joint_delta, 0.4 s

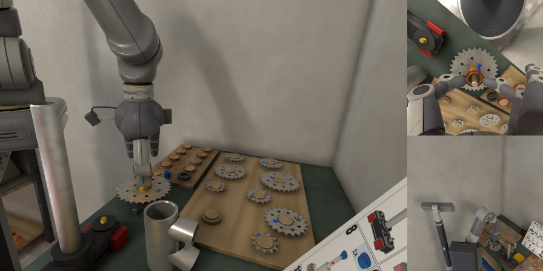R joints 82 18 45 138 -30 37 -110, 339 -217 75, 0 4 -100, 19 98 4, 32, tips 0 -30 158, 30 111 167, 0 25 161, -30 111 167. Torso joints 722. Camera 259 -678 320, 42 85 -31, 90 -44 4

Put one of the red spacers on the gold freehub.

R489510488502488487516485t500502499i500500500m500496499r500500500
